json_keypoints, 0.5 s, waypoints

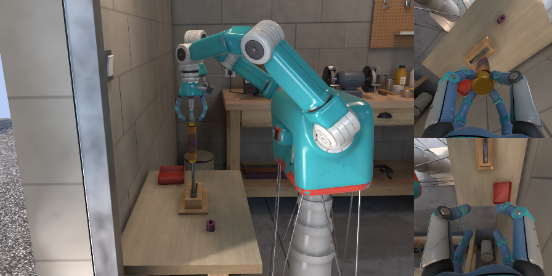R 434 -202 373, -1 0 -100, 65 -76 0, 60, tips 0 -37 123, 36 0 123, 0 36 123, -36 0 123. L 460 24 330, 0 0 -100, -2 100 0, 37, tips 0 25 123, 26 0 123, 0 -25 123, -25 0 123. Base. Camera 462 1248 604, -4 -96 -27, -100 5 -2
{"right": {"points": [434.5, -202.3, 493.3, 407.9, -172.1, 373.5, 459.7, -232.5, 373.2], "thumb": [0.0, -36.7, 122.9], "index": [36.2, 0.0, 123.2], "middle": [0.0, 36.2, 123.2], "ring": [-36.2, 0.0, 123.2]}, "left": {"points": [460.3, 24.2, 450.1, 459.3, 52.7, 330.0, 460.8, -4.5, 330.1], "thumb": [0.0, 25.3, 122.9], "index": [26.2, 0.0, 123.0], "middle": [0.0, -25.3, 122.8], "ring": [-24.5, 0.0, 122.7]}, "base": [0.0, 0.0, 0.000]}

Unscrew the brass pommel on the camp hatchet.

{"right": {"points": [434.8, -202.0, 493.3, 407.9, -171.5, 373.4, 460.2, -232.5, 373.2], "thumb": [0.0, -37.0, 122.9], "index": [37.2, 0.0, 123.3], "middle": [0.0, 37.2, 123.3], "ring": [-37.2, 0.0, 123.3]}, "left": {"points": [460.3, 24.6, 449.6, 491.1, 42.0, 329.6, 428.6, 8.0, 329.7], "thumb": [0.0, 32.0, 122.7], "index": [32.2, 0.0, 122.9], "middle": [0.0, -32.6, 122.9], "ring": [-32.4, 0.0, 122.6]}}
